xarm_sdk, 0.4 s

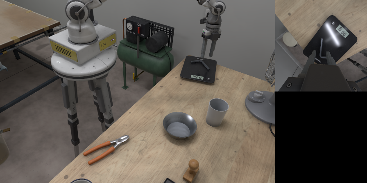R 528 366 82, 4 -3 -100, -62 -78 0, 36. Camera 824 -634 670, -45 61 -65, 80 60 0
arm.set_servo_cartesian([528.5, 365.9, 81.8, 179.9, -2.9, -38.4])
arm.set_gripper_position(378)

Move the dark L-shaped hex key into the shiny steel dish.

arm.set_servo_cartesian([528.6, 366.0, 42.5, 179.9, -2.9, -38.3])
